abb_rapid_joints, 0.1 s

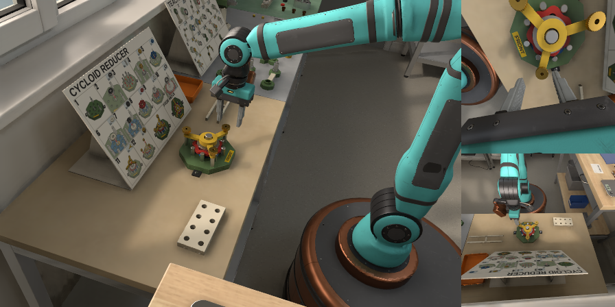R joints 4 -2 115 0 67 94, 608 -34 838, 0 0 -100, 99 -13 0, 50. Camera 461 851 1465, 11 -76 -64, -97 -23 10
MoveAbsJ [3.5,-2.2,115.2,0.0,66.7,94.2], vmax, fine, tool0;
g_MoveTo 50.1;

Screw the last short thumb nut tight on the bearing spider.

MoveAbsJ [3.6,-5.6,112.9,0.0,72.4,94.2], vmax, fine, tool0;
